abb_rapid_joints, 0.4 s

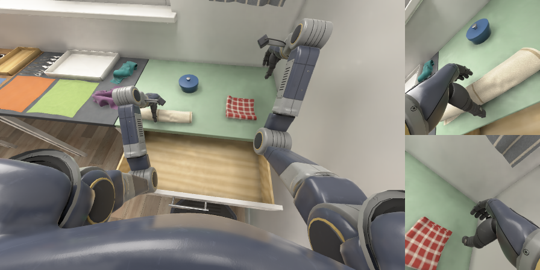R joints -3 58 7 78 -4 -90 -4, 664 -202 1032, 14 0 -99, 99 0 14, 60, tips 15 9 124, 21 84 125, 4 84 125, -13 84 122, -27 87 109. L joints 16 22 0 101 10 -86 -13, 519 286 856, 0 0 -100, -100 0 0, 95, tips 15 8 124, 21 -102 125, 4 -102 125, -13 -103 122, -28 -101 104. Torso joints 552. Base. Head 7 60. Camera 100 8 1396, 49 6 -87, 12 -99 0
T_ROB_R: MoveAbsJ [-3.3,57.8,6.8,77.9,-3.7,-90.1,-4.3], vmax, fine, tool0;
T_ROB_R: g_MoveTo 59.8;
T_ROB_R: Set_thumb [14.9,9.3,124.5];
T_ROB_R: Set_index [21.3,84.3,125.2];
T_ROB_R: Set_middle [4.0,84.0,125.5];
T_ROB_R: Set_ring [-12.8,84.2,121.7];
T_ROB_R: Set_little [-27.3,86.7,109.2];
T_ROB_L: MoveAbsJ [16.1,21.8,-0.4,100.6,9.5,-86.4,-13.0], vmax, fine, tool0;
T_ROB_L: g_MoveTo 95.1;
T_ROB_L: Set_thumb [14.6,8.4,124.1];
T_ROB_L: Set_index [21.0,-101.8,125.0];
T_ROB_L: Set_middle [3.5,-101.5,125.1];
T_ROB_L: Set_ring [-12.7,-102.7,121.8];
T_ROB_L: Set_little [-27.7,-101.3,103.9];
Set_torso [552.1];
Set_base [0.0,0.0,0.0];
Set_head [6.8,60.1];

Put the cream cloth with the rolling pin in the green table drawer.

T_ROB_R: Set_thumb [14.9,9.0,124.5];
T_ROB_R: Set_index [21.2,84.5,125.2];
T_ROB_R: Set_middle [4.1,84.2,125.5];
T_ROB_R: Set_ring [-12.8,84.4,121.7];
T_ROB_R: Set_little [-27.1,86.7,109.2];
T_ROB_L: MoveAbsJ [16.0,19.9,-0.4,98.7,9.5,-82.5,-13.6], vmax, fine, tool0;
T_ROB_L: g_MoveTo 94.7;
T_ROB_L: Set_thumb [14.8,8.3,124.2];
T_ROB_L: Set_middle [3.5,-101.7,125.1];
T_ROB_L: Set_ring [-12.6,-102.5,121.7];
T_ROB_L: Set_little [-27.6,-101.6,104.4];
Set_base [0.0,-0.1,0.0];
